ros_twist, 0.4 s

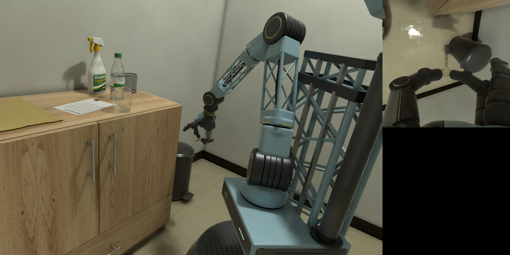R 198 -578 590, 7 -30 -95, 57 -77 29, 14, tips 0 -20 158, 30 106 171, 0 17 160, -30 106 171. Camera 470 762 1150, -15 -93 -34, -99 11 12

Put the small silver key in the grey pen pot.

twist: {linear: {x: 0.000, y: -0.001, z: 0.089}, angular: {x: 0.00, y: 0.00, z: 0.00}}
gripper: {position: 0.000}
thumb: {thumb_x: 0.000, thumb_y: 0.000, thumb_z: 0.000}
index: {index_x: 0.000, index_y: 0.000, index_z: 0.000}
middle: {middle_x: 0.000, middle_y: 0.000, middle_z: 0.000}
ring: {ring_x: 0.000, ring_y: 0.000, ring_z: 0.000}
